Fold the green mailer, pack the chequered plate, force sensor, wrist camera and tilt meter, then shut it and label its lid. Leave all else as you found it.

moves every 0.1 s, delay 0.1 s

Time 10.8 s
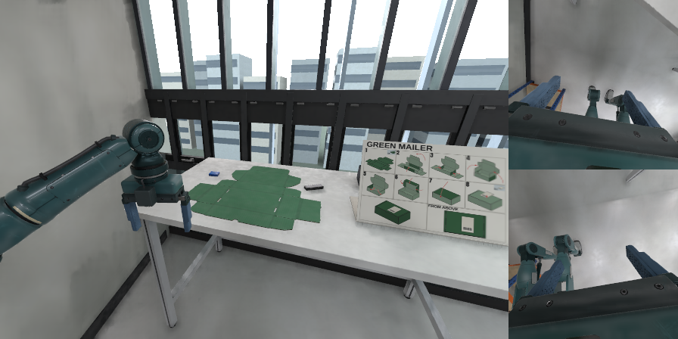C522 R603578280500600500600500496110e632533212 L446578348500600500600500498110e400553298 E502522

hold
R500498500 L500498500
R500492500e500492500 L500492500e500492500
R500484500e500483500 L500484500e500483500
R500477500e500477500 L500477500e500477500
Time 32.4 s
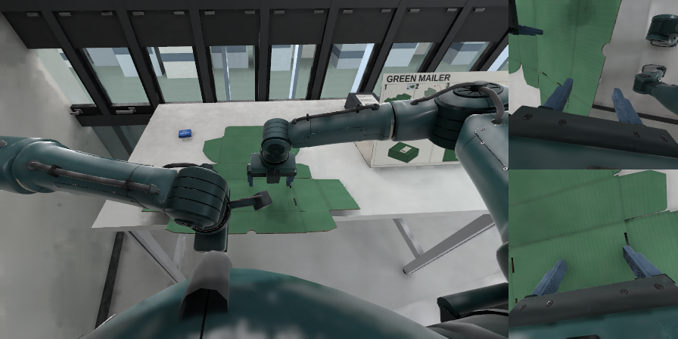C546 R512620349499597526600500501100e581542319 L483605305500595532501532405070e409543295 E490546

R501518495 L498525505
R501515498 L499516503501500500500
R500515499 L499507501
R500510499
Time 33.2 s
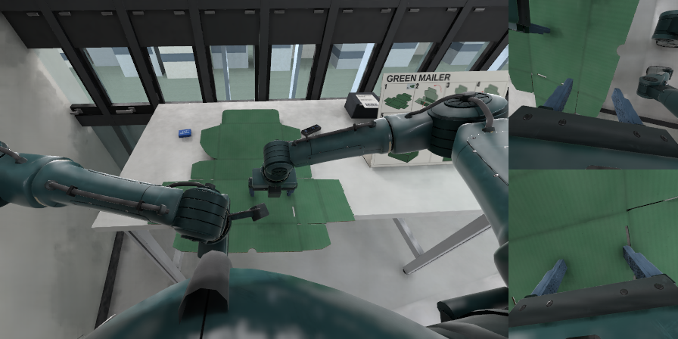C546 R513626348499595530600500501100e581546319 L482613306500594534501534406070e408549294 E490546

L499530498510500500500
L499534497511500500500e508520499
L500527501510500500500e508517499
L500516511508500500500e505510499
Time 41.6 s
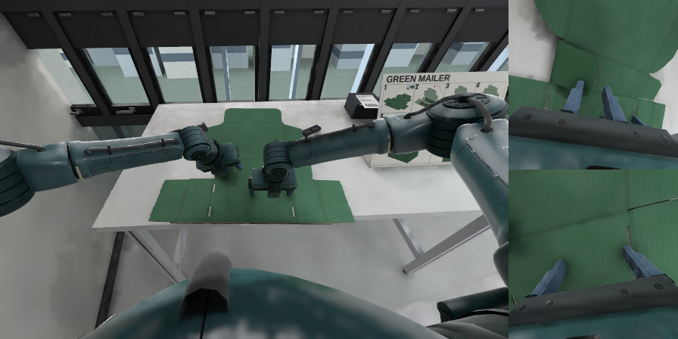C546 R513627348500595530600500500100e581546319 L483616363531583547594466499032e408551294 E490546

L486474469491521508500
L478485457487532511494
L474491450487538512500
L474493448489541512500e481486488
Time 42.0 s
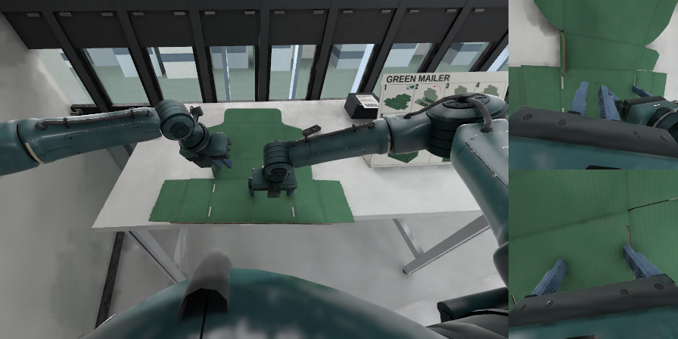C546 R513627348500595530600500500100e581546319 L478604350532591528594474476019e401542290 E490546

L475496447493542510500e481490486
L476499447497542507497e478496483
L476501447498542505500e477498481
L475501448499542506500e482497482
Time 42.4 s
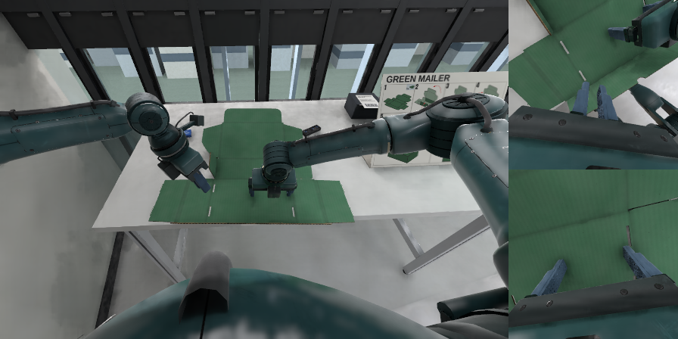C546 R513627348500595530600500500100e581546319 L467601327527596501567482428016e392538284 E490546

L475501448499542506500e484496483
L476503451499539505497e485498483
L482512463499530504500e488502487
L488524476500519503500e494507494
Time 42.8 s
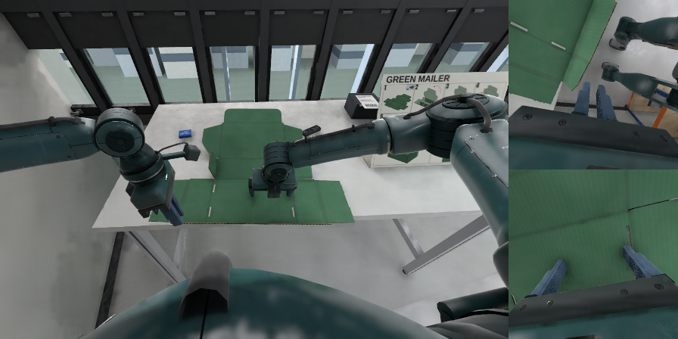C546 R513627348500595530600500500100e581547319 L457601305516598488516485402013e384537276 E490546

L493532487500510501500
L497534497501503500500
L498530511505500501500
L498523523508499502510
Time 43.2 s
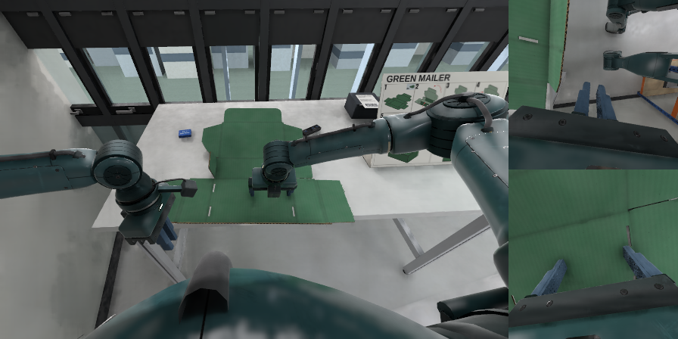C546 R513627348500595530600500500100e581546319 L454613299511598486498486401013e382541274 E490546

L497512529506499502500
L498504528503500501524
L501500522
L502501515500500500520
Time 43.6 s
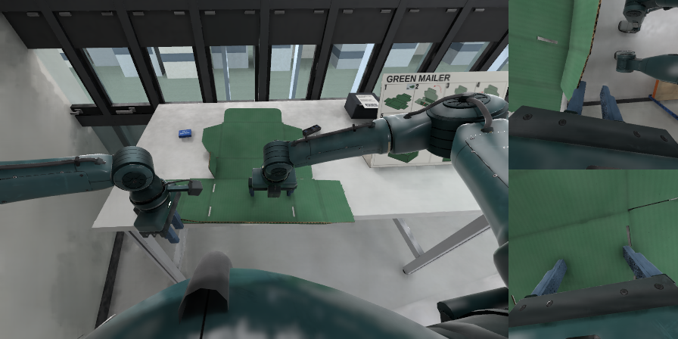C546 R513627348500595530600500500100e581546319 L453619309509599494499494400031e385544277 E490546

L505502510
L508503508499500500520
L514503508
L519503507499501500518
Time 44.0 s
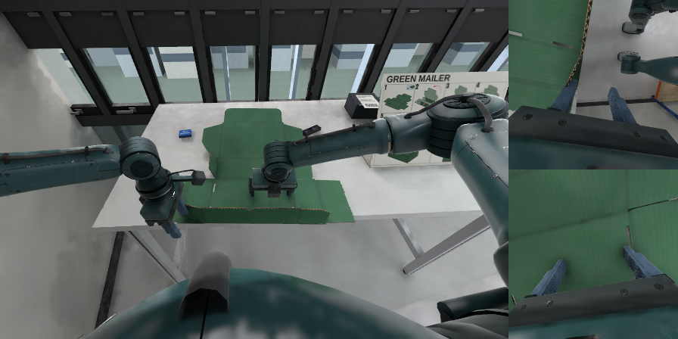C546 R513627348500595530600500500100e581546319 L454618314509600495500495400060e388544279 E490546

L527503505
L533503503498501499495e524501520
L537504498
L535504495498502499479
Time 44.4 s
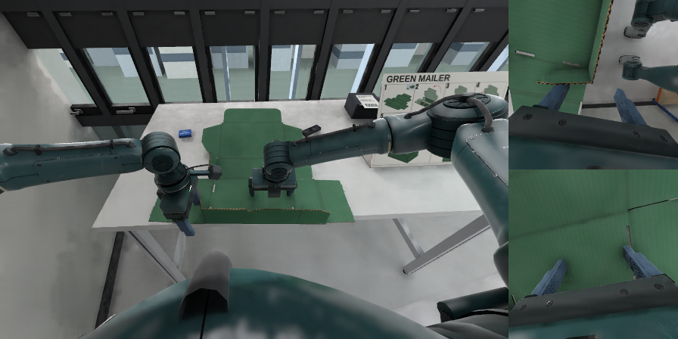C546 R513627348499595530600500501100e581546319 L463618318508600497501497400077e395544286 E490546

L527501498500501499500
L518501502501500498480
L510501506502500497500
L508502509502500496490
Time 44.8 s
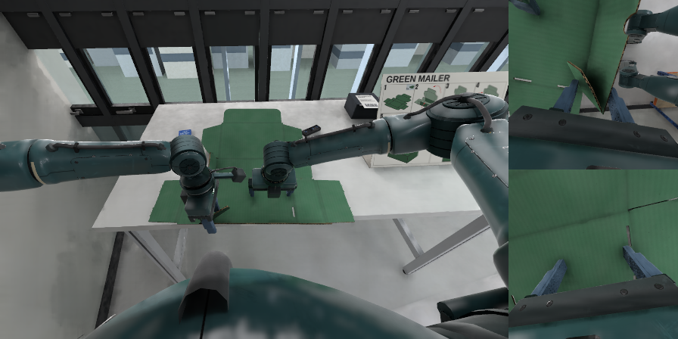C546 R513627348499595530600500501100e581546319 L475619317509599496500496400048e402546291 E490546

L508504511502500496485
L509502509502500495483
L514502506502500494500
L521501503501500493500
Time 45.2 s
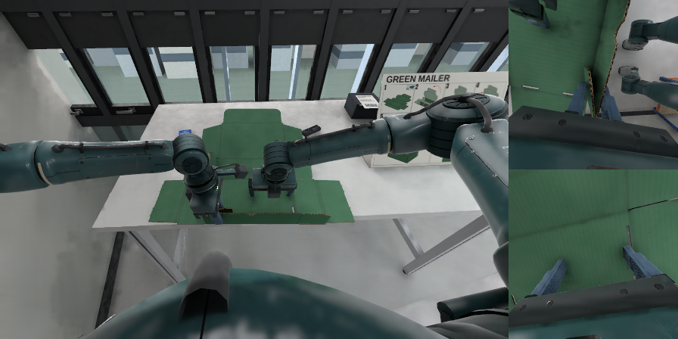C546 R513627348499595530600500501100e581546319 L478619321515599499500499400021e403548291 E490546

L526501501500500494500
L526500501500500495500
L516501500
L506501500500500499489
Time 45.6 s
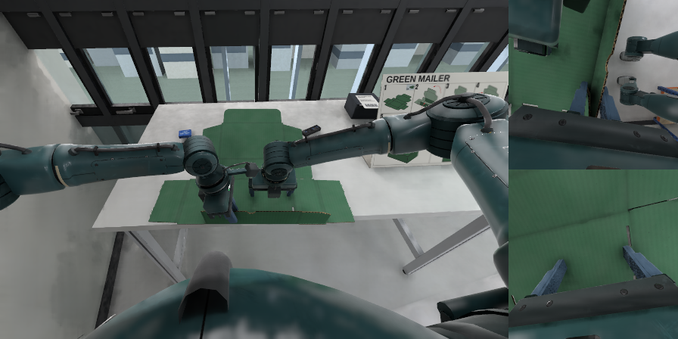C546 R513627348499595530600500501100e581546319 L488619321523597500500500400021e407551293 E490546

hold
L499501501500500500491
L499501499499500500493
L498501499499500500493
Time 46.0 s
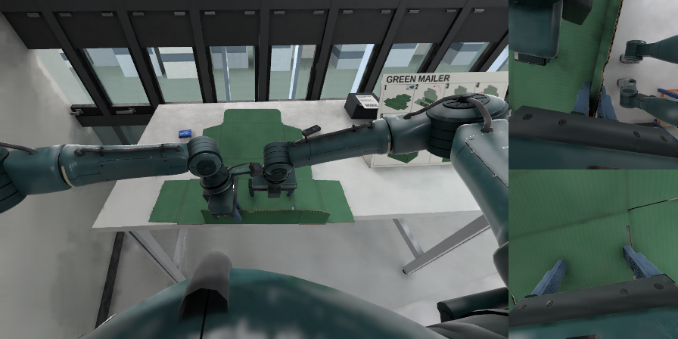C546 R513627348499595530600500501100e581546319 L490619321524597501499501400007e408551293 E490546

hold
hold
hold
hold
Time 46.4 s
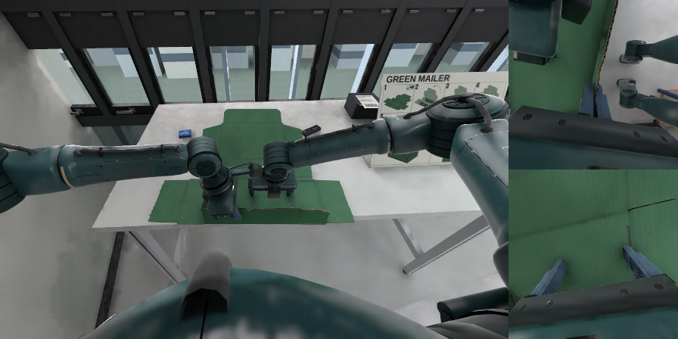C546 R513627348499595530600500501100e581546319 L489620321524597501500501400003e408551293 E490546

hold
hold
hold
R501492498499500500488
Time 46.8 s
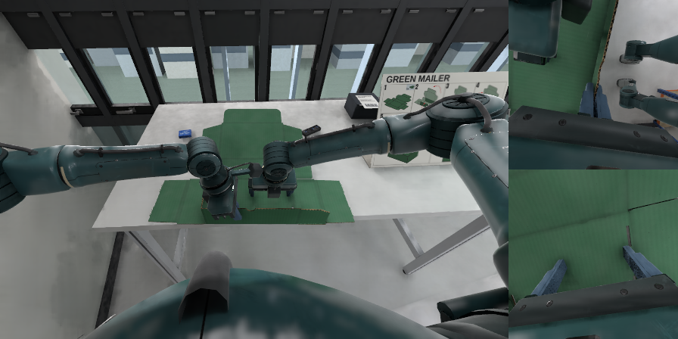C546 R513627348499595530600500501100e581546319 L489620321524597501500501400003e408551293 E490546

R501475496499500500475
R503463496499500500500
R508463493497500499474
R513469490496500500500e515481494 Le500500500
